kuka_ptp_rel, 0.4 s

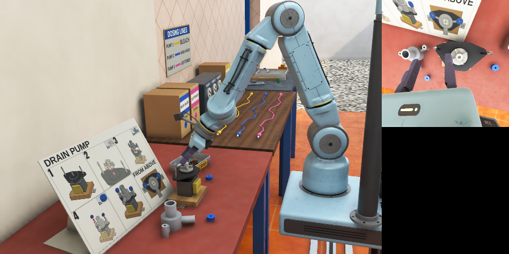R joints -10 16 16 134 -136 15 -46, 490 174 171, 61 18 -77, 28 -96 0, 52. Torso joints 545. Base. Camera 51 1283 643, 33 -89 -30, -94 -33 -5

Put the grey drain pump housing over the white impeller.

PTP_REL {A1 -4.27, A2 7.40, A3 7.21, A4 0.07, A5 -14.24, A6 14.81, A7 5.98}
